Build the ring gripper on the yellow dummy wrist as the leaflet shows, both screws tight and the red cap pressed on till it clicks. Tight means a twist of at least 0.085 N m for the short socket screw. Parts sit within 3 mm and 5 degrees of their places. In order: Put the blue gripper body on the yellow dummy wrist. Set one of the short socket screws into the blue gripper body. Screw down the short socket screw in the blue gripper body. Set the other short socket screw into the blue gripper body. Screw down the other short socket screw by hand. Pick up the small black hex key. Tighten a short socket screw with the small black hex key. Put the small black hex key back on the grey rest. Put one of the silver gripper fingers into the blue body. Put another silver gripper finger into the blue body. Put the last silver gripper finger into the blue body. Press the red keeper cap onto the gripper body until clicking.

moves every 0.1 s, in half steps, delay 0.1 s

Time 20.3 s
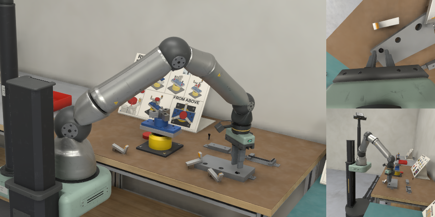C519 R575697678500600500453500588024e513588636

R500534503501492498500
R502534501500492500500
R502522501
R500514500
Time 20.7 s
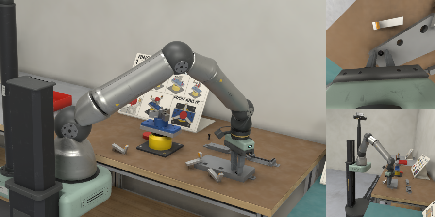C519 R575704679500600500449500586024e516592636

R500508500
hold
hold
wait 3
R500502500500500500476
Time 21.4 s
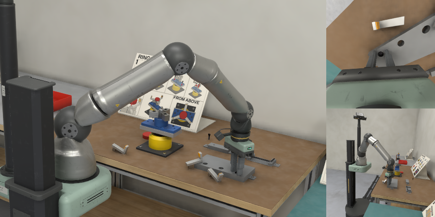C519 R575705679500600500449500586024e516592636

hold
hold
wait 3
R498490499
R498478499
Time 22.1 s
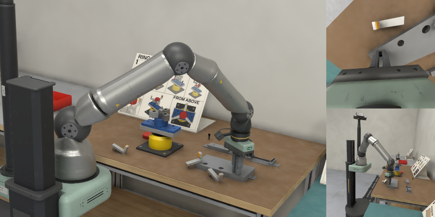C519 R575704679500600500449500586009e516592636

R500472500
R502474501
R502478501
R500486500
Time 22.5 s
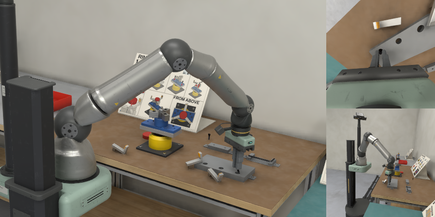C519 R575699679500600500449500586009e514589636

R500492500
R500496500
hold
hold
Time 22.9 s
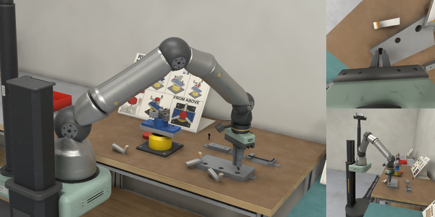C519 R575697679500600500449500586009e513588636

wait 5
R490486510500502503500
R476474524498502506500
R452468546496504512500
R433468567493508518500e488488534
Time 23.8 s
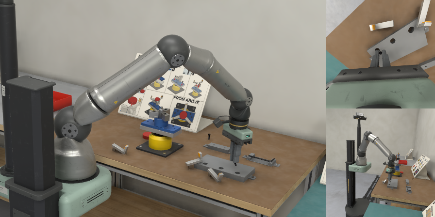C519 R572693682497600499450499587009e512587637

R423468577492510519500e490492538
R419470578491510521500
R419472578492510522500
R419474581492508522500
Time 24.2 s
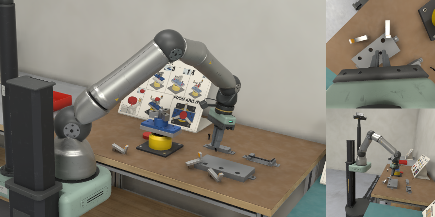C519 R552686701480598493458498591009e509585648

R418474580491508521500
R418474580491510521500
R418474580491510521500e496514546
R423474577491508518500e499518546
